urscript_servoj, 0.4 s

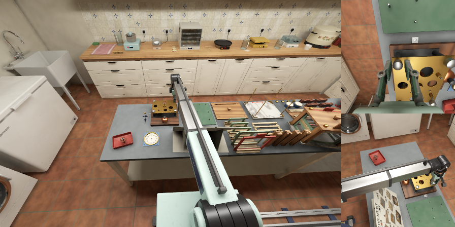R joints -6 86 213 213 0 -86 -84, 929 92 108, 0 0 -100, -100 0 0, 32. Torso joints 711. Base. Head -2 48. Camera 34 167 900, 67 -3 -74, -4 -100 0
servoj([-0.1038, 1.4973, 0.213, 0.213, 0.0039, -1.4978, -1.4674])
rq_move(171)
set_torso([0.711])
set_base([0.000, 0.000, 0.0000])
set_head([-0.0430, 0.8313])

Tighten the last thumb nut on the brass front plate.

servoj([-0.1049, 1.4974, 0.213, 0.213, 0.0001, -1.4991, -1.9947])
rq_move(255)
